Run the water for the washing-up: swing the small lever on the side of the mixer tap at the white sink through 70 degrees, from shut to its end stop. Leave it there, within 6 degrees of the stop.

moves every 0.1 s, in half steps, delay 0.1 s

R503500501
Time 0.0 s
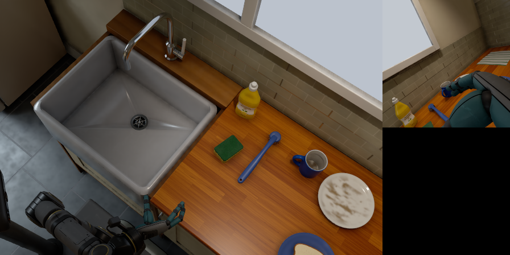C566 R492769316517535592598500482081t513490603i518589604m503590605e405797316

R503496501
R503484501e500484500
R503468501e500466500
R503450501e500450500
R503436501e504442498
R503434501e504442498
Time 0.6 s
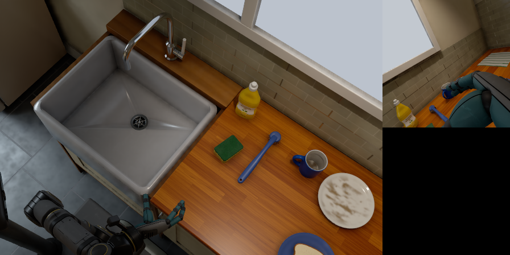C566 R492763316517535592598500482081t513490603i518589604m503590605e405790316

R503436501e503442496
R503444501e500444500
R503444501e500444500
R503446501e500444500
R503444501e500446500
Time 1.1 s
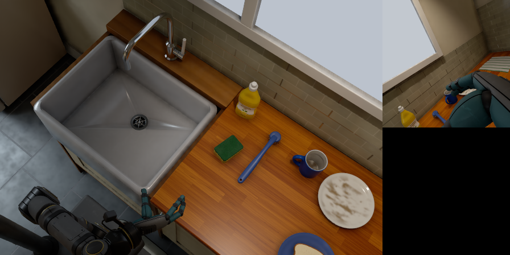C566 R492750316517535592598500482081t513490603i518589604m503590605e405779316

R503448501e498448501
R503458501e495450503
Re496464505
hold
hold
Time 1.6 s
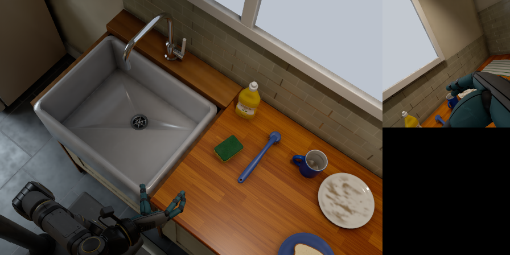C566 R492742316517534592598500482081t513490603i518589604m503590605e405770316

hold
R507504521496494497500
R511514544491486496500
R516526570487476493500
R518536587484470490500
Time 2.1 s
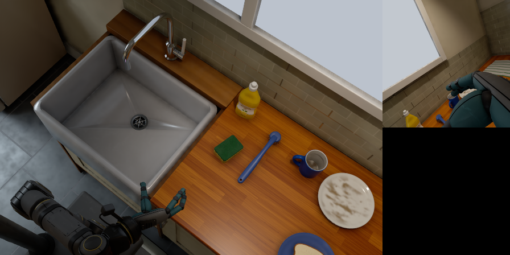C566 R492743320513537592599498486081t513490603i518589604m503590605e404770316

R519546603483464489500
R519550610482462487500e503496492
R519554614481462485500e507494492
R518554617481462485500e513490491
R517556620480462483500e519488488
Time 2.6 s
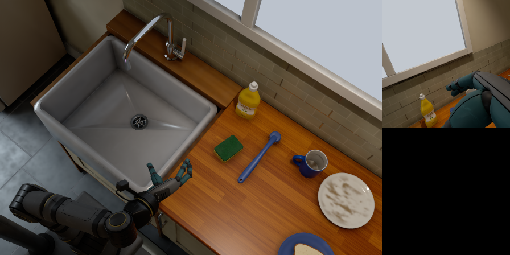C566 R495753341494548587599489513081t513490603i518589604m503590605e405769314

R515558621482462482500e527486486
R513560621482462482500e531484486
R510558623484464481500e538482487
R509558622484464481500e543482487
R507560622485466481500
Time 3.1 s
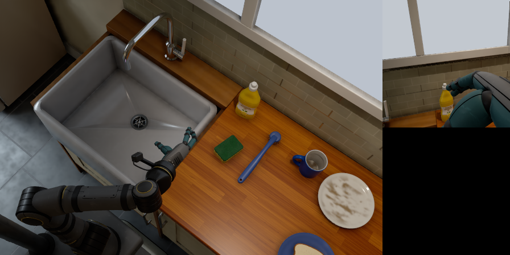C566 R497766366478561576589481541081t513490603i518589604m503590605e412765311

R504560622486468478500
R502560621486470478500
R499560620487472475500
R499562620489474474500
R496564619492476471500
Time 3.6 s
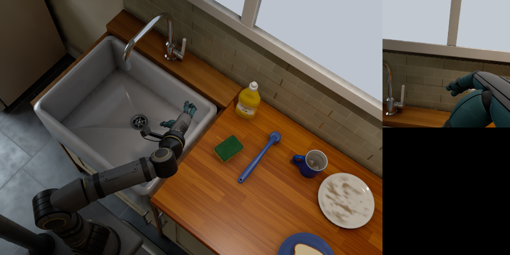C566 R497779391472572563574474562081t513490603i518589604m503590605e425762308

R494564618494478467500
R490564616496482466500
R485564616500484464500
R484564617504488460500
R481564616507490458500
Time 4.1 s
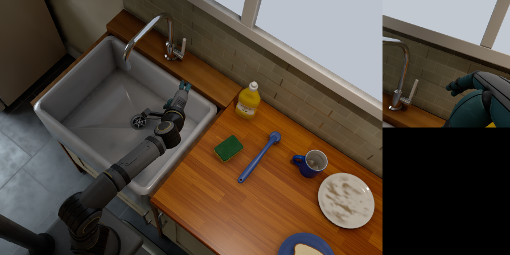C566 R495793415481580556556462573081t513490603i518589604m503590605e446762307

R479566612509494457500
R477568609511498456500
R476568602513500455500
R475564596515502456500
R477558586516504458500
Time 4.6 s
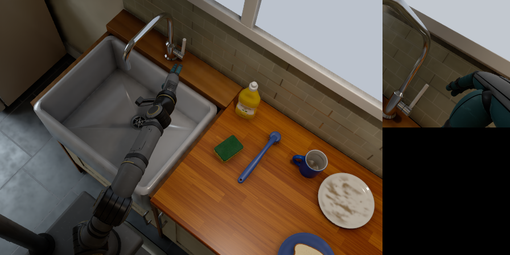C566 R491807438504579561538442572081t513490603i518589604m503590605e463770316

R479550576516504462500
R480542562513504469500
R484536547510502477500
R490522528508502485500
R496512513
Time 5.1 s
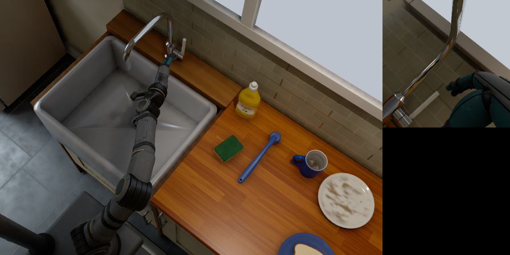C566 R488816452523570568525428565081t513490603i518589604m503590605e471780327

hold
hold
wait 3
R502498499
R504496498
hold
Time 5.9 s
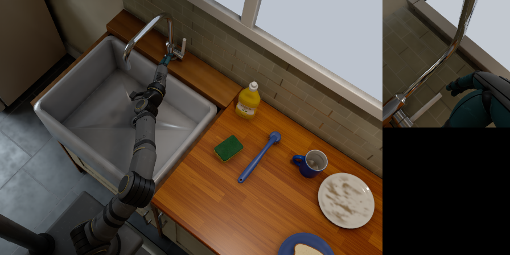C566 R487817453525568569523427564081t513490603i518589604m503590605e472781328

hold
hold
R516498523502498499500t500502501i500498501m500497500
R532498549505498497500t500506502i500496501m500498500
R551498577508498498500t500502501i500498501m500498500
R561498592510500497500t500505500i500495500m500495500
